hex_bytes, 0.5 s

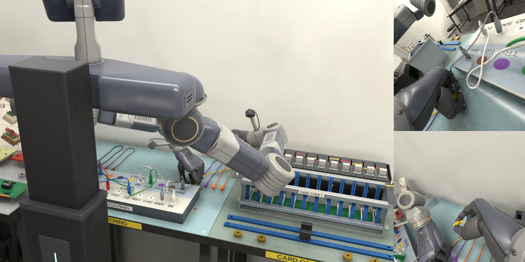R 83 665 1415, -85 53 -3, -3 2 100, 0, tips 14 37 124, 17 56 125, 6 45 63, -10 43 56, -22 42 51. L -14 789 1336, 8 99 -8, -68 11 73, 5, tips 18 -32 106, 18 -62 108, 6 -44 74, -10 -40 66, -21 -39 60. Base. Camera 787, 0 39 92, 100 -1 0

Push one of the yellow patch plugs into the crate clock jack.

800800800800800800FFF8008008008008008008008008008008008008008008007FD7FD80B800800800FFF7FF7C08007FC857802800800800800800800800800800800800800
